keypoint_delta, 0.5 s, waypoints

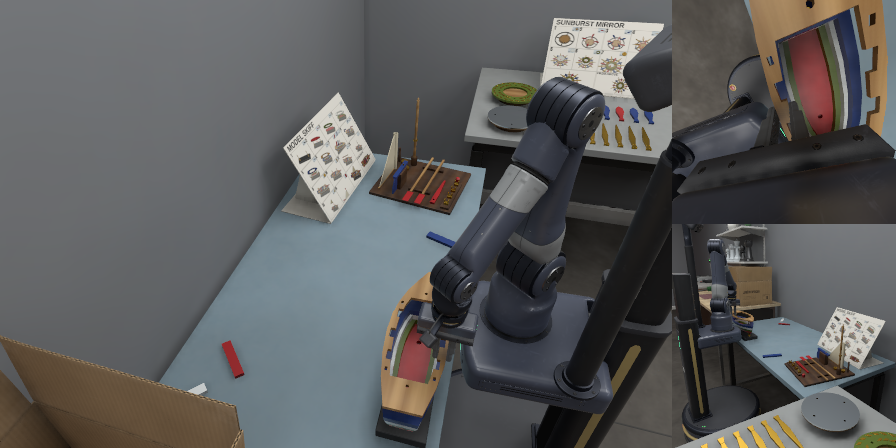R 187 878 622, 0 100 0, -94 0 34, 17. Base. Camera 1788, -3 64 77, 100 4 0

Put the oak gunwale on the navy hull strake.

R500512499482500508515500497 B500500500
